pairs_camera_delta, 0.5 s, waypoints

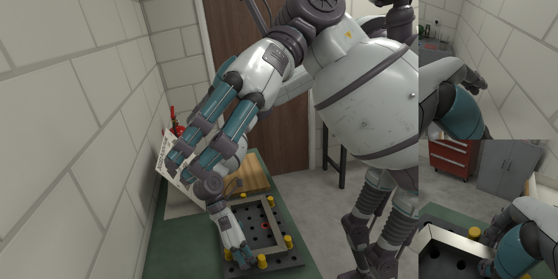R 124 369 778, 46 79 40, 6 42 -91, 19, tips 21 39 153, 34 78 154, 9 78 154. L -25 -5 328, -68 66 32, 4 -40 91, 119, tips 21 14 152, 30 -130 154, 6 -130 154. Base. Camera 1596, -19 -88 -44

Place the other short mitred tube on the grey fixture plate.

R: position x=+0 y=+1 z=+1 rotation rx=+0.0 ry=+0.1 rz=-0.1 grip=+6 thumb thumb_x=+0 thumb_y=-4 thumb_z=+0 index index_x=+0 index_y=+5 index_z=+0 middle middle_x=+0 middle_y=+5 middle_z=+0 | L: position x=+0 y=+0 z=+0 thumb thumb_x=+0 thumb_y=+0 thumb_z=+0 index index_x=+0 index_y=+0 index_z=+0 middle middle_x=+0 middle_y=+0 middle_z=+0 | base forward=+0 left=+0 turn_left=+0.0
